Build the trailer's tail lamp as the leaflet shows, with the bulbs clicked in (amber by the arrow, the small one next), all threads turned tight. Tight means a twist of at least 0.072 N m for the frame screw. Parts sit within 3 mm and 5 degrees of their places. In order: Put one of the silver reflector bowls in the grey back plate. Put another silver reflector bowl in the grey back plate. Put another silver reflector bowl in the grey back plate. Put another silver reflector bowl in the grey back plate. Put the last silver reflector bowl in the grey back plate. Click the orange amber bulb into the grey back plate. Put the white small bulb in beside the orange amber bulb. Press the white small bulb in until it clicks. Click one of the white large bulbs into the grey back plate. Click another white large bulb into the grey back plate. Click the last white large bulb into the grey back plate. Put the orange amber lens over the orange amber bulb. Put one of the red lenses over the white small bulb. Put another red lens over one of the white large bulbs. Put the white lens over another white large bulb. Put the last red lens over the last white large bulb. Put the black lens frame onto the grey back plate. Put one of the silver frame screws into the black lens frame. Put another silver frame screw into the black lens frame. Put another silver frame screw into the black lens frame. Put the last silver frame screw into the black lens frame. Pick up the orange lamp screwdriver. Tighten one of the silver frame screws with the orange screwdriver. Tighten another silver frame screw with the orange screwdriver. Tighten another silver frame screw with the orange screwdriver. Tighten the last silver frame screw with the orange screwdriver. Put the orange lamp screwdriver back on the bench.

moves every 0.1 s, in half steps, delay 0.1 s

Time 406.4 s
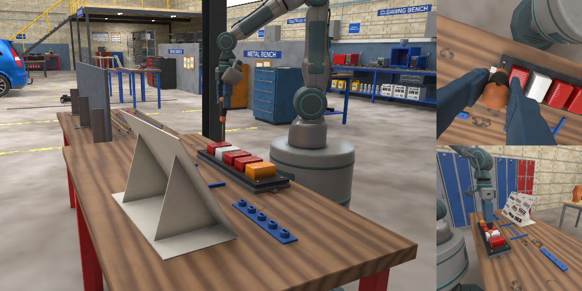C515 R507564622501600501556501417031e589454609

R508498519502380500500
R505496517502394500500
R501498514502414500500
R500498508500440500500
R501498504500462500500
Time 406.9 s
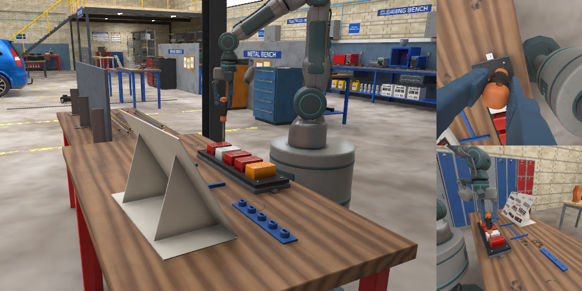C515 R508564626500600501600500498031e590454609

R500496502500482500500
hold
hold
R504498499500500502500
hold
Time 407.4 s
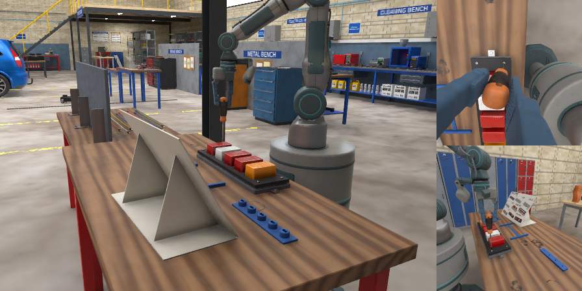C515 R508564627499600501599500516031e589454609

hold
R502502502
R502506502
R502508502
R504506499500504500500
